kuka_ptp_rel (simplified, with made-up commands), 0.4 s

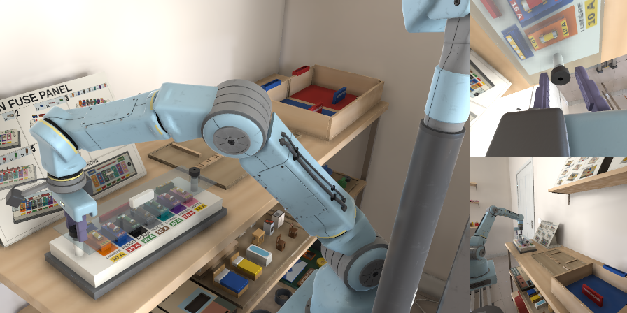R joints -56 36 -34 80 -3 82 99, 522 325 112, 0 0 -100, -98 22 0, 38. Torso joints 424. Base. Camera -158 765 677, 50 -73 -47, -81 -59 5

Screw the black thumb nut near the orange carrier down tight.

PTP_REL {A1 6.78, A2 -1.59, A3 13.86, A4 -1.20, A5 -7.90, A6 -1.67, A7 -41.48}
